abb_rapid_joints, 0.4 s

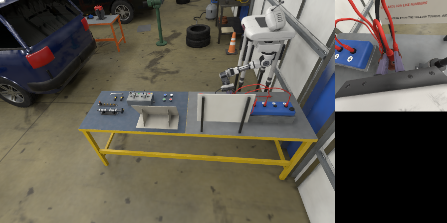R joints 94 65 -58 94 -88 74 -31, 713 -385 217, 75 29 -59, 35 -94 -1, 17. Torso joints 639. Base. Camera 2075 -694 1356, -70 -16 -69, -13 99 -10
MoveAbsJ [94.3,65.0,-58.5,93.8,-87.6,74.4,-30.8], vmax, fine, tool0;
g_MoveTo 16.6;
Set_torso [638.9];
Set_base [0.0,0.0,0.0];

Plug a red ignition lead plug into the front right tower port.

MoveAbsJ [94.3,64.2,-58.8,93.8,-88.0,73.7,-31.3], vmax, fine, tool0;
g_MoveTo 0.3;
